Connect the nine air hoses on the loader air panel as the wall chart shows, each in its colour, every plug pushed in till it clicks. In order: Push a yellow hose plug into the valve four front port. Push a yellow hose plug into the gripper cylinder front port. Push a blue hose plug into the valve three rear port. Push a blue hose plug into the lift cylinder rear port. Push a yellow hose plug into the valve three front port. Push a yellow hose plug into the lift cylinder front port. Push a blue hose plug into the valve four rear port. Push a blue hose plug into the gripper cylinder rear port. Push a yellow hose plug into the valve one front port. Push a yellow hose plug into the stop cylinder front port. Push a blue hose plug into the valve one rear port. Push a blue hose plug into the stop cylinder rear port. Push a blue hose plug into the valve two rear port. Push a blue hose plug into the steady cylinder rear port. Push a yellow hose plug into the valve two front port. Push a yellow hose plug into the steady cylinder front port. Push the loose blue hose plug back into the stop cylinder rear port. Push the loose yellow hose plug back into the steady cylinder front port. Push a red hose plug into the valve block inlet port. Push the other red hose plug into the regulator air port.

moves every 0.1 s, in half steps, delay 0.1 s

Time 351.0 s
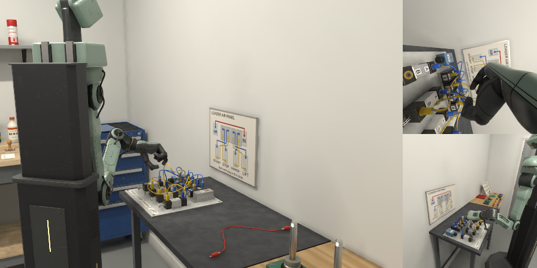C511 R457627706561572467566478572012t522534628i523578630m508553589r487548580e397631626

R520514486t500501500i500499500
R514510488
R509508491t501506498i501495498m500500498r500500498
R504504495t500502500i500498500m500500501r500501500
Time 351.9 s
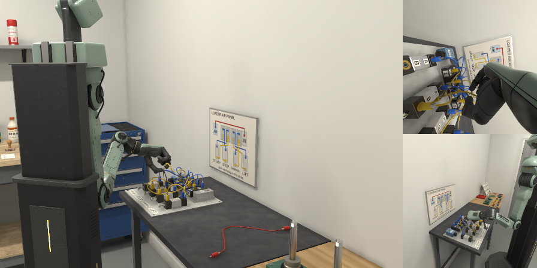C511 R461630702560573468566478572007t523537628i524574630m508552589r487548579e397632621

Rt499504501i500496501
Rt499502501i500497501r500500501
Rt500503500i501495500
Rt500504500i500495500
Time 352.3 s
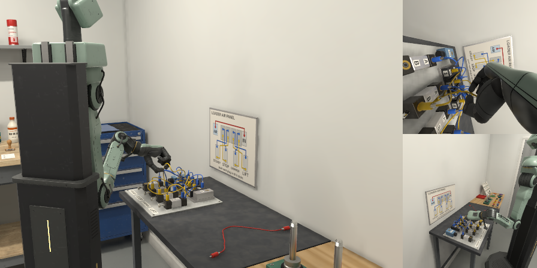C511 R461630702560573468566478572000t522541629i524569631m508552590r487548580e397632621

Rt500504500i500495500
Rt500504500i501495500
Rt500504500i501495500
Rt500505500i501495499
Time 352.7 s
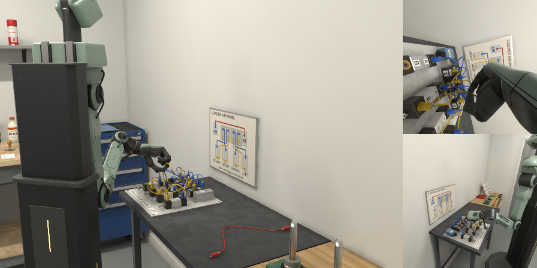C511 R461630702560573468566478572000t522545629i525564632m508552590r487548580e397632621

Rt500505499i501495498
Rt501505497i501495497m500500499r500500499
Rt501510494i502489493m500500496r500500497
Rt502515491i503485490r500500496
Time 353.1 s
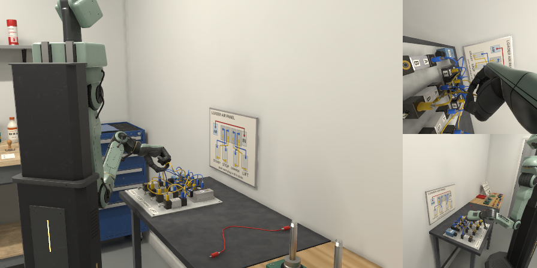C511 R461630702560573468566478572000t522546629i526563631m508552588r487548579e397632621

Rt502515491i502485490m500500496
Rm500500496r500500497
Rm500500496r500500497
Rm500500496r500500497
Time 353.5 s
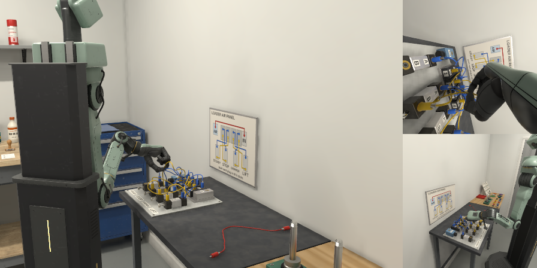C511 R461630702560573468566478572000t522547629i526563631m508553583r487549574e397632621

Rm500500496r500500497
Rm500500496r500501497
Rm500500497r500501497
Rm500501497r500501497
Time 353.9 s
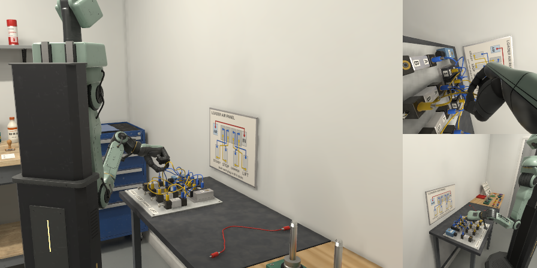C511 R461630702560573468566478572000t522547629i526563631m508553578r487549570e397632621

hold
R500496500r500501498
R499490503r500502499
R497482504500502500500
R495474503
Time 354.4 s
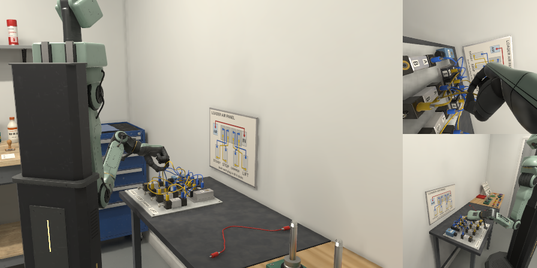C511 R461629703560573467566478572000t522547629i526562631m508554576r487551568e397632623

R495468503501502497500
R495460503501504497500t502515491
R495454503i503485490
R495464503500504500500
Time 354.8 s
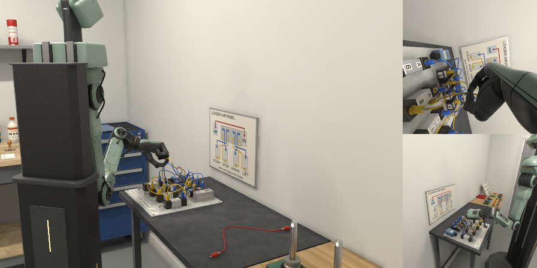C511 R460622704560572466567477570000t522547629i526562631m508554576r487552568e398631628

R499466503503506501500i503485490
R504462503505506502500
R505456497508506503500
R510452493511506503500
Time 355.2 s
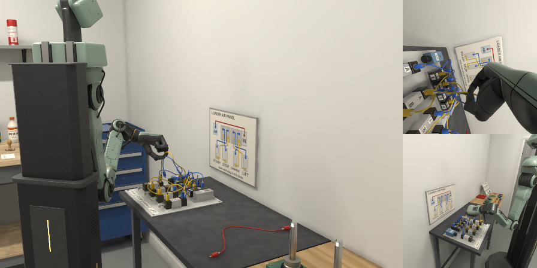C511 R460613704558574466570475567000t522547629i525562631m508554576r487552568e399629634

R516454492513508504500
R523458493517510507500
R532460493522510507500
R538462492523510506500
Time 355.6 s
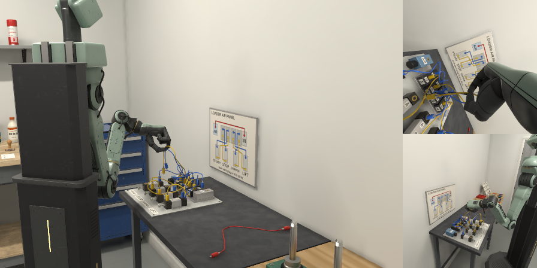C511 R464604703553580472575471559000t522547629i525562631m508554576r487552568e402627641

R540468491522508507500
R538472492521508505500
R529480494515506503500
R518488495510504502500
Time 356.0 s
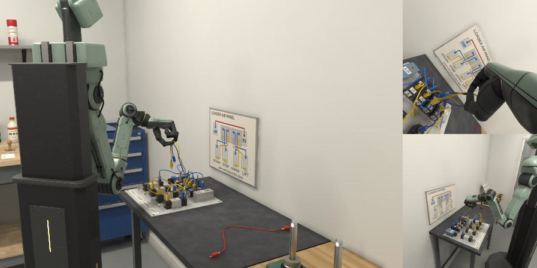C511 R472597701547586483580466549000t522547629i525562631m508554576r487552568e407626645

R508494498
hold
hold
hold
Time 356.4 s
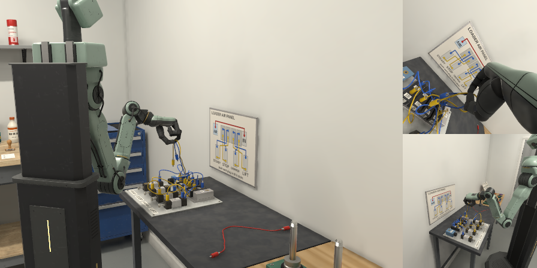C511 R474596701547587485581465547000t522547629i525562631m508554576r487552568e408625645

hold
hold
hold
hold
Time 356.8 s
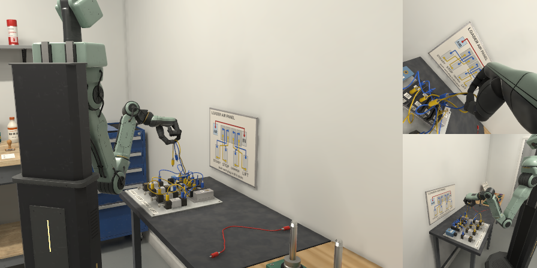C511 R474596701547587485581465547000t522547629i525562631m508554576r487552568e408625645

hold
hold
hold
hold
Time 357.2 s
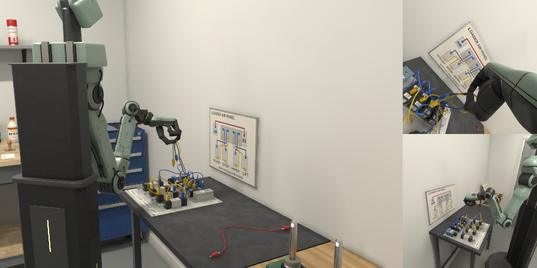C511 R474596701547587485581465547000t522547629i525562631m508554576r487552568e408625645

hold
hold
hold
hold
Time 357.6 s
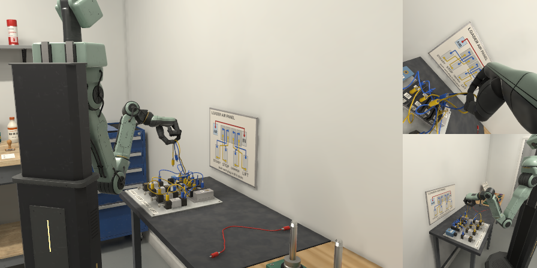C511 R474596701547587485581465547000t522547629i525562631m508554576r487552568e408625645

hold
hold
hold
hold
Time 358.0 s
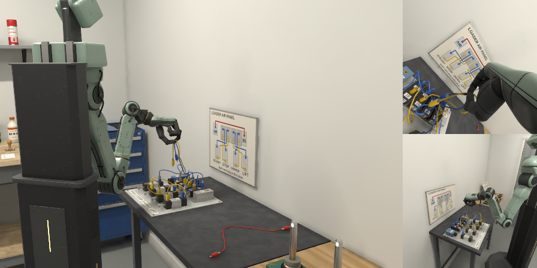C511 R474596701547587485581465547000t522547629i525562631m508554576r487552568e408625645

hold
hold
hold
hold
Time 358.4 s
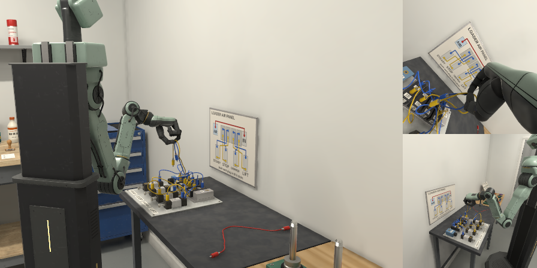C511 R474596701547587485581465547000t522547629i525562631m508554576r487552568e408625645

R504498500
R510498502501500502500
R517498503
R523496502
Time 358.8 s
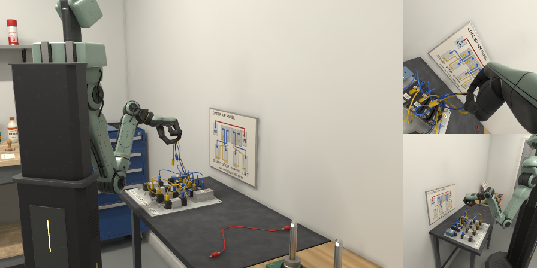C511 R475596701546587485581465547000t522547629i525562631m508554576r487552568e409625646

R531494504
R539494505
R544494507
R548496511
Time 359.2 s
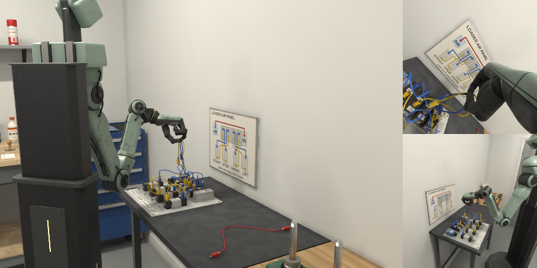C511 R483595702546588485581466547000t522547629i525562631m508554576r487552568e413623648

R550496515501500497500
R552498518
R552500523
R551504526
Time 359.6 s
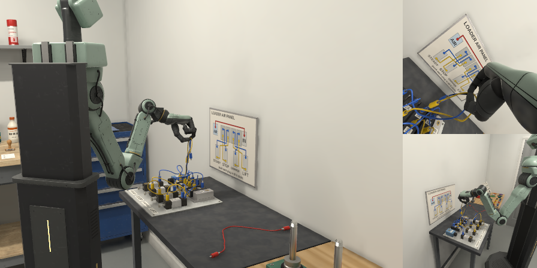C511 R495595706546587485581465547000t522547629i525562631m508554576r487552568e419621651

R549510529
R543514532
R536520536
R530526536
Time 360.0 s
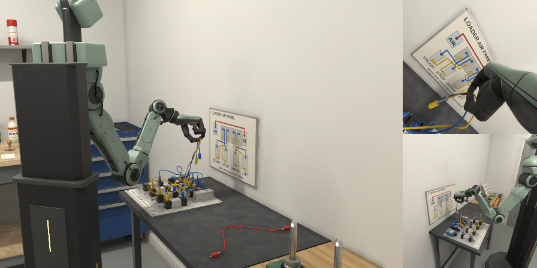C511 R505597713546587484581465547000t522547629i525562631m508554576r487552568e424618654

R524530539
R520534539
R515538537
R508538534
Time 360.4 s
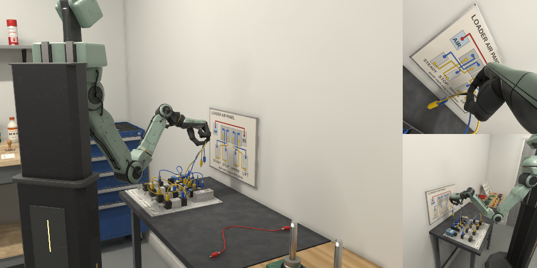C511 R511604721546587484581465546000t522547629i525562631m508554576r487552568e425617656

R505538531
R501538529
R498536523
R497534521
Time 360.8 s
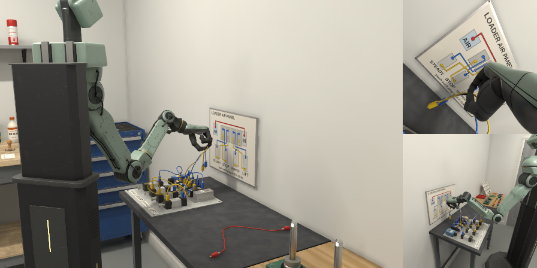C511 R512613728547587485581465547000t522547629i525562631m508554576r487552568e424617656

R494534519
R493534517
R494530514
R496526513
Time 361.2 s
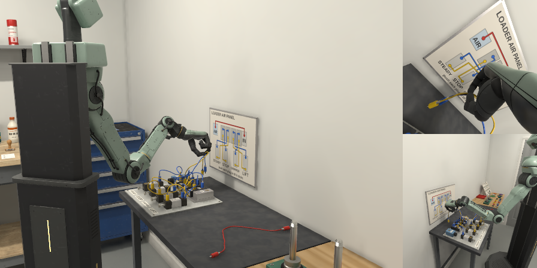C511 R511621732547587485581465547000t522547629i525562631m508554576r487552568e422617656

R497522511
R496516509
R496512506
R499508503
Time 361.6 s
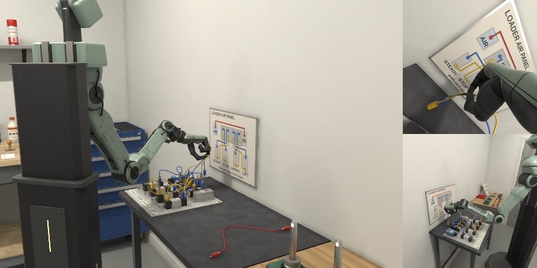C511 R510625734547587485581465547000t522547629i525562631m508554576r487552568e421618656

hold
R500500500
hold
hold
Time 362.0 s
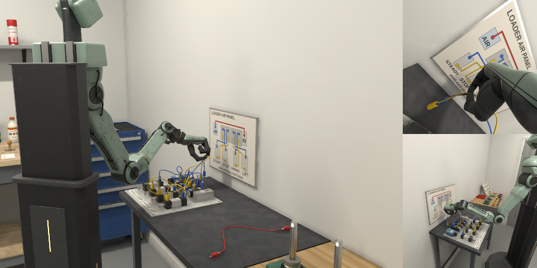C511 R510626735547587485581465547000t522547629i525562631m508554576r487552568e421618656

R504500503
R507502505502500499500
R514502511503502496500
R521502514503502492500
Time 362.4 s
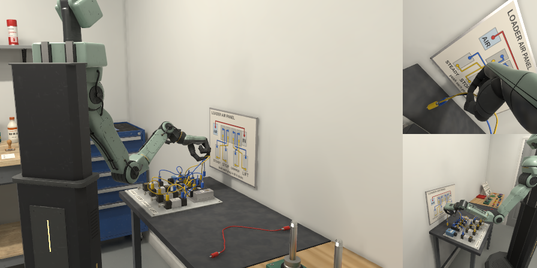C511 R511626736547587485581464546000t522547629i525562631m508554576r487552568e422617657

R523504515503502492500
R523506515503502492500
R524504517503502492500
R523504515503502492500
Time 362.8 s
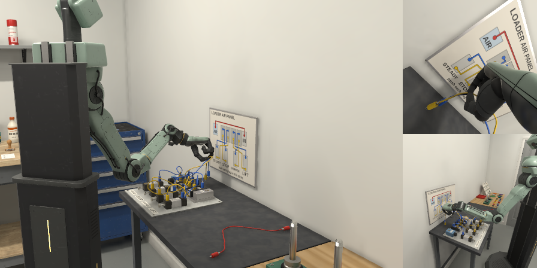C511 R517627739552584486580458544000t522547629i525562631m508554576r487552568e424615659

R519504515504502494500
R515508512504500494500
R511510508
R506512504501500497500
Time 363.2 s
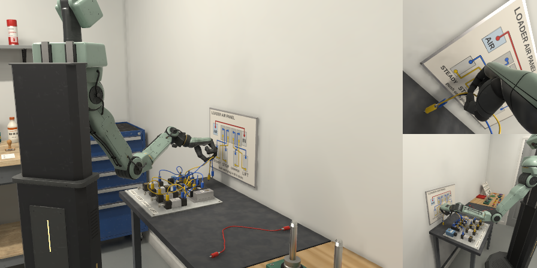C511 R521629742556582487578454542000t522547629i525562631m508554576r487552568e425614660

R503512501
R500514500
R496514497
R494512492
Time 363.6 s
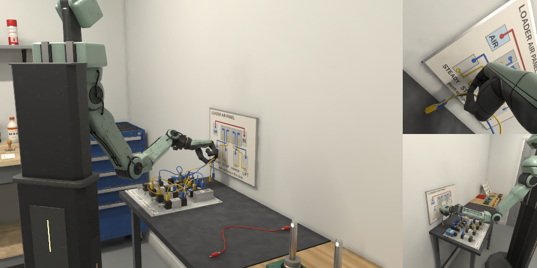C511 R522632742556582487578453542000t522547629i525562631m508554576r487552568e424614660

R491508487
R486508482
R486506480
R484506481
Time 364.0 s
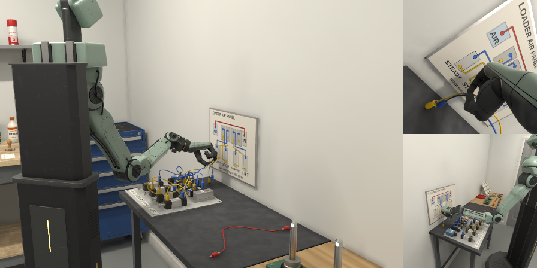C511 R519634739556582487577453542000t522547629i525562631m508554576r487552568e422617656

R482508482499500503500
R483510484498500505500
R483510484498500505500
R482510487498500505500
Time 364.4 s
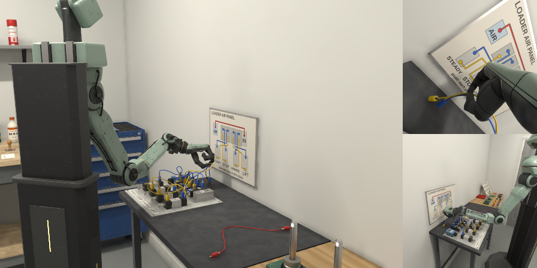C511 R515636735555583487579455543000t522547629i525562631m508554576r487552568e420620653

R482510487
R484510486497500504500
R489510488498498505500
R498510487503498505500
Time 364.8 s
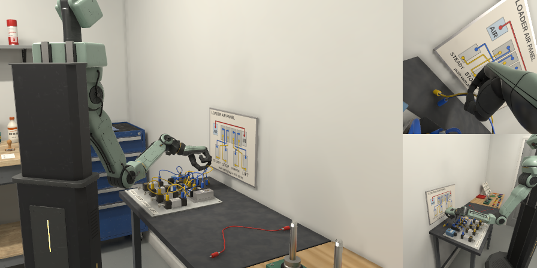C511 R512638732552584486580458544000t522547629i525562631m508554576r487552568e418621650

R506510486503498505500
R512510487504498507500
R518510486507498510500
R522514482510498511500
